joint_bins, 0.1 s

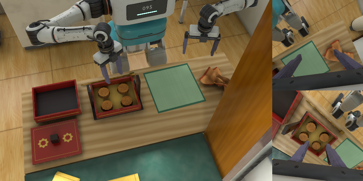R joints 102 64 -81 128 100 -94 37, 376 -230 162, 16 8 -98, -48 88 0, 68. L joints 103 53 -82 123 108 -103 50, 346 211 160, -3 3 -100, 39 92 2, 128. Torso joints 248. Base. Camera 1152 -358 1227, -53 16 -84, 28 96 1

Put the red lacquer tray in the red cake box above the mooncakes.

128 133 130 120 131 122 105 135 123 130 127 134 124 131 118 255 128 128 128 128
